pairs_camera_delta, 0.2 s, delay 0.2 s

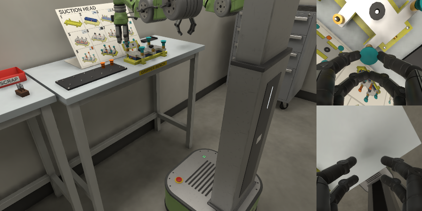R 160 -441 1333, 2 86 51, 98 -11 14, 40, tips 19 -28 147, 18 28 147, -18 28 146, -18 -28 147. L -184 -337 1175, 2 86 51, 2 51 -86, 24, tips 18 19 146, 18 -21 146, -18 -6 141, -18 5 141. Base. Camera 1258, -2 -86 -51

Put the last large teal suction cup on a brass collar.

R: position x=+0 y=+0 z=+0 rotation rx=+0.0 ry=+0.0 rz=+0.0 grip=+1 thumb thumb_x=+0 thumb_y=-1 thumb_z=+0 index index_x=+0 index_y=+1 index_z=+0 middle middle_x=+0 middle_y=+0 middle_z=+0 ring ring_x=+0 ring_y=+0 ring_z=+0 | L: position x=+0 y=+6 z=+2 grip=-15 thumb thumb_x=+0 thumb_y=-19 thumb_z=-9 index index_x=+0 index_y=+28 index_z=-12 middle middle_x=+0 middle_y=+11 middle_z=-6 ring ring_x=+0 ring_y=-11 ring_z=-6 | base forward=+0 left=+0 turn_left=+0.0
